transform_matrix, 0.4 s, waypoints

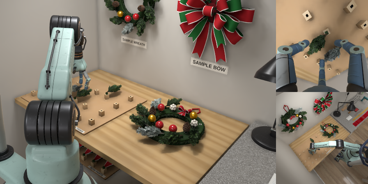R 492 444 96, 1 0 -100, -8 100 0, 77, tips 0 -47 146, 40 23 146, -40 23 147. Base. Camera -390 -549 690, 74 52 -43, 59 -81 3
matrix: -0.997 -0.079 0.007 0.492 -0.079 0.997 0.001 0.444 -0.008 0.000 -1.000 0.096; gripper: 0.077; thumb: 0.000 -0.047 0.146; index: 0.040 0.023 0.146; middle: -0.040 0.023 0.147
base: 0.000 0.000 0.000

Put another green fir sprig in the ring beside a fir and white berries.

matrix: -0.997 -0.078 0.007 0.493 -0.078 0.997 0.001 0.438 -0.007 0.000 -1.000 0.070; gripper: 0.067; thumb: 0.000 -0.042 0.146; index: 0.036 0.021 0.146; middle: -0.036 0.020 0.147
